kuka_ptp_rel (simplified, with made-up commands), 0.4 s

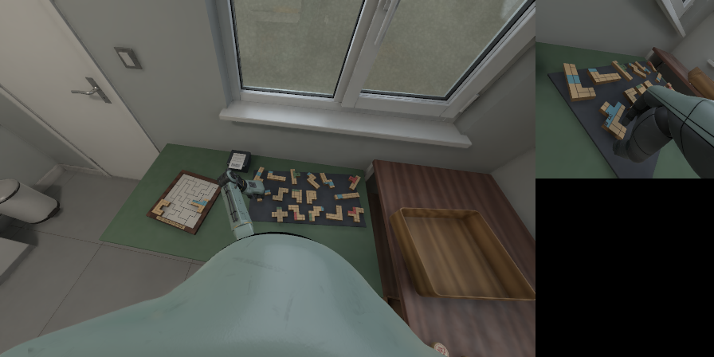R joints -29 18 75 -37 -95 92, 589 141 61, 0 1 -100, 41 -91 -1, 19, tips 19 30 149, 20 83 150, 8 52 89, -14 49 79. Torso joints 705. Base. Camera 102 9 941, 57 7 -82, 13 -99 0

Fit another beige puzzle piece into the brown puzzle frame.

PTP_REL {A1 1.90, A2 0.40, A3 -1.77, A4 0.09, A5 0.59, A6 1.41}
GRIP(19.2)
